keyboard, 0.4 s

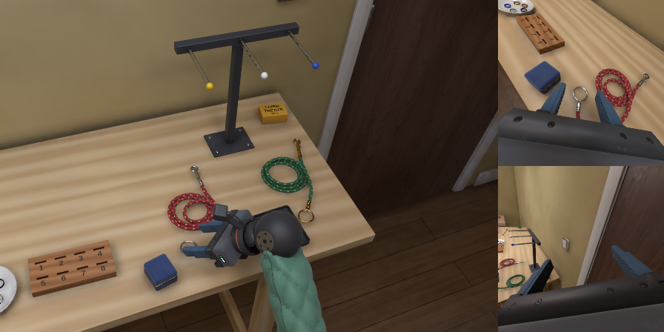R 596 465 1144, -95 7 30, 24 -43 87, 110. L -19 917 631, -70 62 34, 44 0 90, 56. Camera 1838, 7 73 67, 100 -9 0

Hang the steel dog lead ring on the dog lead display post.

R> d1 L> a2 f3 w2
